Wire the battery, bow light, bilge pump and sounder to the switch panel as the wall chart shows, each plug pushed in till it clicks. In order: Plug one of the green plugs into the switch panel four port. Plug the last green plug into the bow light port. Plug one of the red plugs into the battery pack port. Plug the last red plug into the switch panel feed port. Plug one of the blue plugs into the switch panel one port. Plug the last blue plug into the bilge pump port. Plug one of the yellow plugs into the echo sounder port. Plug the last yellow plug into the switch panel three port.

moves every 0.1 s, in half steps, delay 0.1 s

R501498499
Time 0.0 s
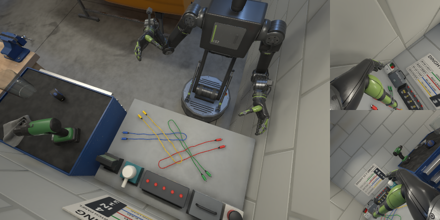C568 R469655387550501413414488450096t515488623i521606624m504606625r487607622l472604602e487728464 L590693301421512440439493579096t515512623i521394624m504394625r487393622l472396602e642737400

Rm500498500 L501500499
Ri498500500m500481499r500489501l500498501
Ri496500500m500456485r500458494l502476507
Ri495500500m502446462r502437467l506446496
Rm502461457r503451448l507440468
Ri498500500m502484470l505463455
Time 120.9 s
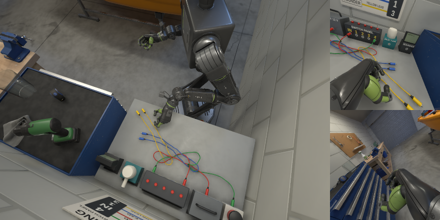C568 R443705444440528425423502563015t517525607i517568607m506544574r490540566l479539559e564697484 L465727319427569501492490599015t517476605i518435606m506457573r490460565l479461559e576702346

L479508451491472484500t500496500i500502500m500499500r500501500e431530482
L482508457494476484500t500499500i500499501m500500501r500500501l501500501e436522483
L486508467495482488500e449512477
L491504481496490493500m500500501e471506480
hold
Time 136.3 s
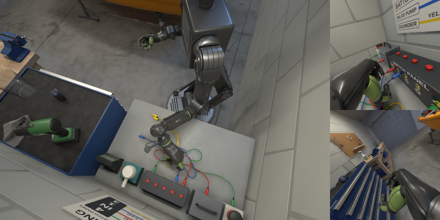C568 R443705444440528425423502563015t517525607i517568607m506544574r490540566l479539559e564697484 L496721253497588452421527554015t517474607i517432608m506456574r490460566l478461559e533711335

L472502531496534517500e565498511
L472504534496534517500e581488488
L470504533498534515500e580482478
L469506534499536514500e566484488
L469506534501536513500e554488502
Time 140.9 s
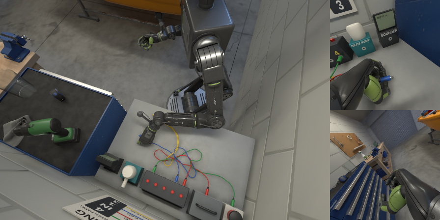C568 R443705444440528425423502563015t517525607i517568607m506544574r490540566l479539559e564697484 L446743296463592515537500593001t517466605i521443606m506457571r491460563l479461557e550700312

Lm500500497l500500498
Lm500500497r500500497l500500498
Lm500500497l500500498
L499496501m500500497r500499497l500499498
L499476501
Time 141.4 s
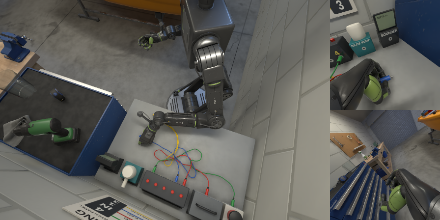C568 R443705444440528425423502563015t517525607i517568607m506544574r490540566l479539559e564697484 L446743296463592515537500593001t518466605i519442607m506456566r490460559l479460554e551700312

L499454499501498501500m500499498l500499498
L502450493505488506500m500499498r500499498
L503456489512480510500
L503466486518474513500
L503478486518474513500m500499499r499498499l500499500e501510516
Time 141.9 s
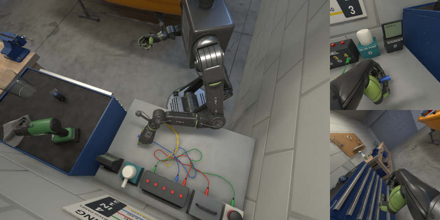C568 R443705444440528425423502563015t517525607i517568607m506544574r490540566l479539559e564697484 L446732294456588517527496596002t518466605i519442607m506456563r490458556l478459551e551699311

L503486486518472513500e502512520
L503488486518472516500e500514524
L502490485519472515500
L503492486517472512500
L502494487517470512500
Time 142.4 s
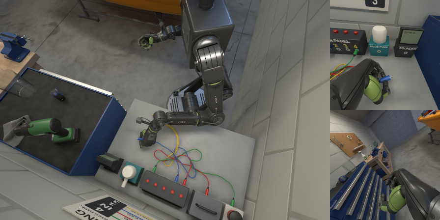C568 R443705444440528425423502563015t517525607i517568607m506544574r490540566l479539559e564697484 L446728290440578518503480598002t518466605i519442607m506455562r489457556l478458551e551703317

L502496487518470511500
L502496485517470509500
L502496485517468509500
L502500487517468506500
L501500486517468506500e475508517
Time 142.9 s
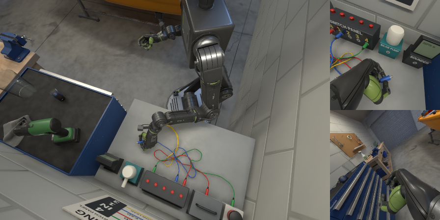C568 R443705444440528425423502563015t517525607i517568607m506544574r490540566l479539559e564697484 L447727286428569511478463590002t518466605i518442607m506455562r489457556l478458551e547708326

L501502486518468505500
L502504485518468505500
L502504485517468504500
L501504486517468501500
L499506487517468501500
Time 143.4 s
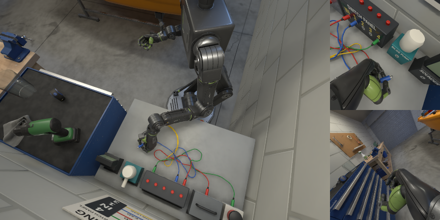C568 R443706444440529425423502563015t517525607i517568607m506544574r490540566l479539559e564697484 L447728281424565500455447572002t518466605i518442607m506455562r489457556l478458551e539710331

L501508486518468499500
L501508486517468498500e462500503
L501510486517468498500
L501510486517470498500
L499510487517472498500e466492490
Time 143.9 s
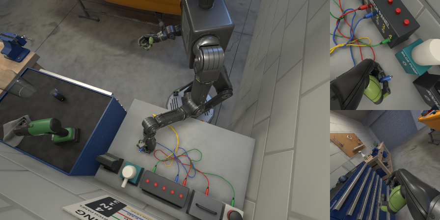C568 R443705444440528425423502563015t517525607i517568607m506544574r490540566l479539559e564697484 L447731276426567488436437545002t518466605i518442607m506455562r489457556l478458551e527711334

L500508489513476496500t501492496i502509496e476492486
L500504492509482498500
hold
L500498500501498499500
hold
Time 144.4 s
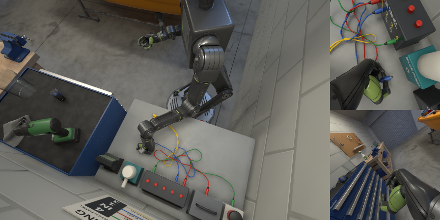C568 R443706444440529425423502563015t517525607i517568607m506544574r490540566l479539559e564697484 L447733274430569483429435528002t518466606i520443607m506455562r489457556l478458551e521709333

hold
hold
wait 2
L493500487503498500500
L487502474506494500500
L483504464506494500500
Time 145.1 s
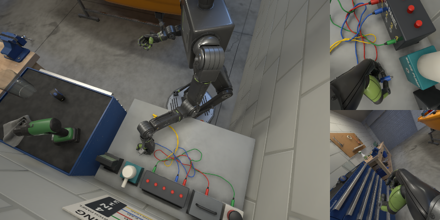C568 R443705444440528425423502563015t517525607i517568607m506544574r490540566l479539559e564697484 L447733273431570483428435526002t518466606i520443607m506455562r489457556l478458551e520709332

L483504461504494499500
L486502467504496499500
L490500477
L492496483
L496496490
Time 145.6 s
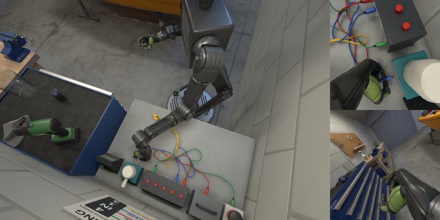C568 R443706444440529425423502563015t517525607i517568607m506544574r490540566l479539559e564697484 L443734264432571483427435520002t518466606i520443607m506455562r489457556l478458551e513705326

L497496494
L497494494
L497494494
L497496494t501491496i501510495
Lt501489495i501512494
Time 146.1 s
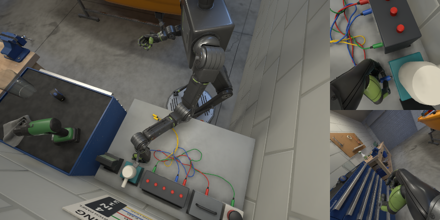C568 R443705444440529425423502563015t517525607i517568607m506544574r490540566l479539559e564697484 L442734261432571483427435520002t518465605i519442607m506455562r489457556l478458551e511704324

Lt502487493i502513492
Lt502485492i503515491
Lt503483491i504517490
L499498496t503482489i504518488
L496498490
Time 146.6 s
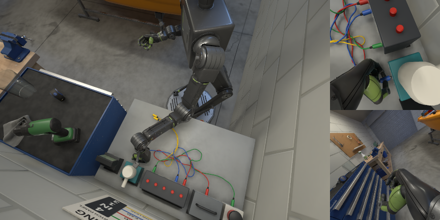C568 R443705444440528425423502563015t517525607i517568607m506544574r490540566l479539559e564697484 L442734261432571483427435520001t517465606i519443607m506455562r489457556l478458551e511704324

L494498484
L492498483
L494496481
L494496481
L494498484
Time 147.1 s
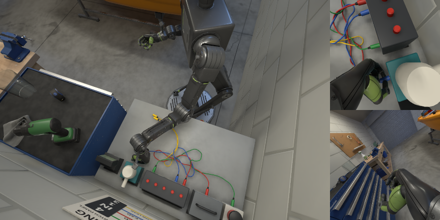C568 R443705444440528425423502563015t517525607i517568607m506544574r490540566l479539559e564697484 L441734259432571483427435520001t517465605i518443607m506455562r489457556l478458551e510703323

hold
L493498487
L496498493
L499498499
L501500504
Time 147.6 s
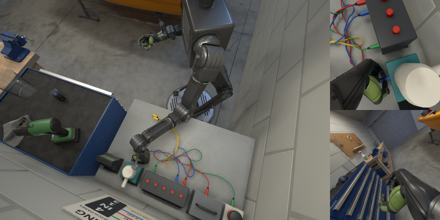C568 R443705444440528425423502563015t517525607i517568607m506544574r490540566l479539559e564697484 L441733259432571483427435520001t516465605i518443607m506455562r489457556l478458551e510703323

L504500510
hold
hold
hold
Lt501490495i502510495
Lt499500500i500501500
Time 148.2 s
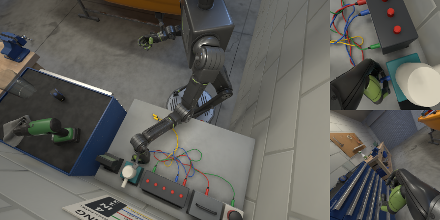C568 R443706443440529425423502563015t517525607i517568607m506544574r490540566l479539559e564697484 L441734260431571483427434521001t518465606i519443607m506455562r489457556l478458551e511703324

Lt500502500i500498500
Lt500504500i499496499
Lt499509499i498490499m500501503r500501502l500501501
Lt499509500i498490500m500502507r501504503l501502505
Lt499504500i499494500m500502507r500501505l500501503
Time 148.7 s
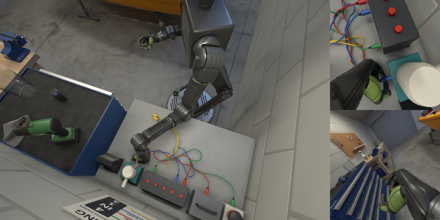C568 R443706444440529425423502563015t517525607i517568607m506544574r490540566l479539559e564697484 L442734260431571483427434520009t518470606i518437607m506455563r490457556l478458551e511703324

Li500499500m500501507r500501503l501502503
L510488502m500500505r500499505l501502503e510502493
L522472504
L532458511499510501500r500499503
L539448527499522501500m500500501r500500502l500500502
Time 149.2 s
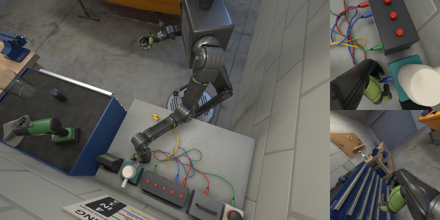C568 R443706444440529425423502563015t517525607i517568607m506544574r490540566l479539559e564697484 L444731261432571483427435521015t517475606i517432607m506457573r490459563l479462557e513704323

L538452538493530501500
L531468545489534502500
L525484548486532505500r500501501l500499501
L521496546483530508500
L519500547481532509500e577512527
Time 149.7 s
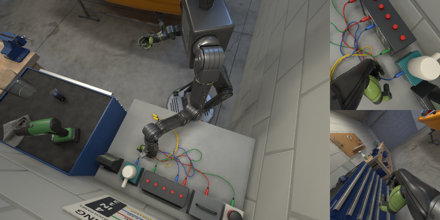C568 R443705444440528425423502563015t517525607i517568607m506544574r490540566l479539559e564697484 L453721271427568496438436544015t517474606i517432607m506457574r490459565l478461559e527708326

L519502547481532509500
L518502546480532508500
L518502546481532506500
L518502546481530506500
L518504546480530505500
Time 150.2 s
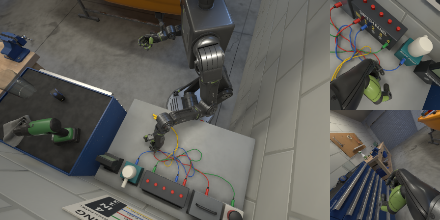C568 R443705444440528425423502563015t517525607i517568607m506544574r490540566l479539559e564697484 L458722284422563507460443572015t517474606i517432607m506457574r490460566l478461560e547710334

L518504546479532503500
L518504546479532503500
L517504545481530504500
L517504545480530502500e565474505
L515506546480532502500e561472501
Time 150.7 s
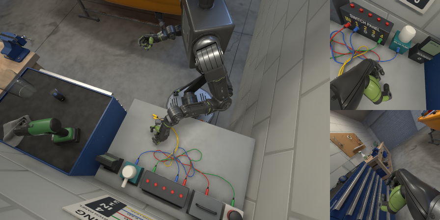C568 R443705444440528425423502563015t517525607i517568607m506544574r490540566l479539559e564697484 L464724297424562517486458590015t517474606i517432607m506457574r490460566l478461560e566706340

L515506543480532499500e555472504
L515504543480530499500e551470502
L515506546479530501500
L515506546479530501500
L514506544480530499500
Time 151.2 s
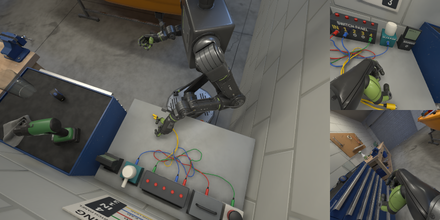C568 R443705444440528425423502563015t517525607i517568607m506544574r490540566l479539559e564697484 L469726310430566526514477596015t517474606i517432607m506457574r490460566l478461560e581698340

L512506546480530496500
L515506546479530498500
L514506542479528498500
L511506539482526498500
L506504527489518497500
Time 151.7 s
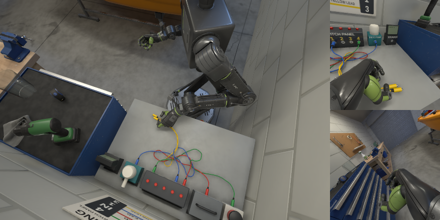C568 R443705444440528425423502563015t517525607i517568607m506544574r490540566l479539559e564697484 L474728322439574530541496591015t517474606i517432607m506457574r490460566l478461560e590690340

L502502511496508498500
hold
hold
hold
hold
L488502505496500493500t500498500
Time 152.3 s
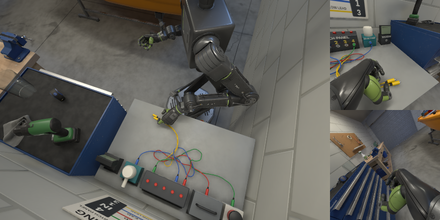C568 R443705444440528425423502563015t517525607i517568607m506544574r490540566l479539559e564697484 L475729326443576531548500588015t517474606i517432607m506457574r490460566l478461560e591688339

L477506510491500484500t501496499i501504499m500500499r500500499l501500499
L467512517487500477500t500498500i500503500m500499500r499500500l501500500e444548495
L460516521484500471500t501495499i501505498m500500499r500500499l500500499
L457516524484502468500t500501501i500500501m500500501r500500501l500500501
L456516527484502468500t500497499i500504499m500500499r500500499l500500499
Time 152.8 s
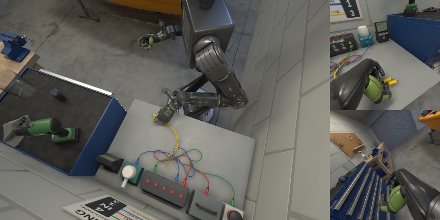C568 R443705444440528425423502563015t517525607i517568607m506544574r490540566l479539559e564697484 L469732329456587524549501587010t517471605i518435607m506456573r490460566l479461559e580698339

L459522524483502470500t500502501i499498501m500500501r500500501l501500500
L465526521486502473500e419530498
L481532512492500483500e455512490
L496536501e492502494
L510526493
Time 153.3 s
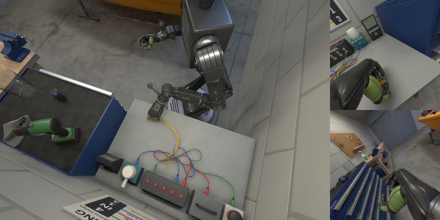C568 R443705444440528425423502563015t517525607i517568607m506544574r490540566l479539559e564697484 L461739335480597512550500587011t518472606i517434607m506457574r490460566l479461559e559708340

L522510488
L525500485
L525500485
L522500485
L520500487499500499500
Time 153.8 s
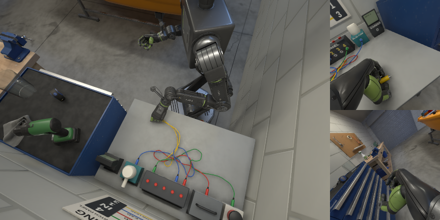C568 R443705444440528425423502563015t517525607i517568607m506544574r490540566l479539559e564697484 L467743332480597512550500587011t518472606i517434607m506457574r490460566l479461559e565706338

L513500491
hold
hold
hold
L507498496
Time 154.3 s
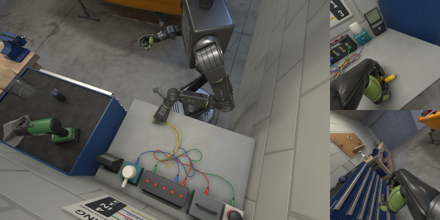C568 R443705444440528425423502563015t517525607i517568607m506544574r490540566l479539559e564697484 L470743329480597511550500587011t518472606i517434607m506457574r490460566l479461559e568704337

L514498492
L514500492
L509500495501500501500
L493500504501500504500
L478500515503498506500
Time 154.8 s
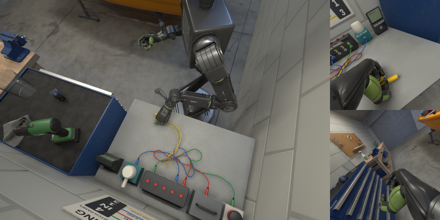C568 R443705444440528425423502563015t517525607i517568607m506544574r490540566l479539559e564697484 L472743328480597512550500587011t518472606i517434607m506457574r490460566l479461559e572702336

L477502516505498509500
L483504511507498510500
L488506505508500512500
L494506503507500510500
L499506501504500507500
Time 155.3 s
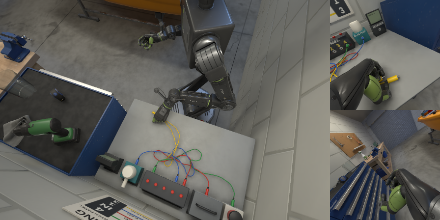C568 R443705444440528425423502563015t517525607i517568607m506544574r490540566l479539559e564697484 L468743331471594516549500587011t517472606i517434607m506457573r490460566l479461559e571703338

hold
L499508501
hold
Lm499499502
L499502501
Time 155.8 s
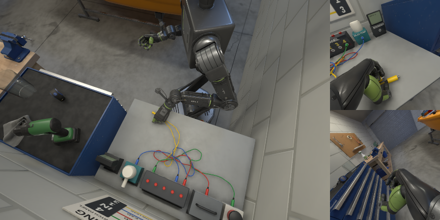C568 R443705444440528425423502563015t517525607i517568607m506544574r490540566l479539559e564697484 L467743331468593517549501587011t517472606i517434607m506457573r490460566l479461559e572703338

L499488501e499498493
L494478505e495500491
L485480514500504500500e486506497
L481492518i500501500m501500500
L484508515500504500500
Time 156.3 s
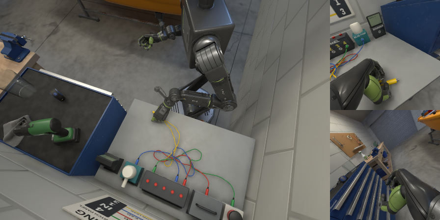C568 R443705444440528425423502563015t517525607i517568607m506544574r490540566l479539559e564697484 L466740333469593518550500587012t517472606i517434608m506456575r490460566l479461559e571703337

L491518508
L496520504
L499516501
L500510500
hold
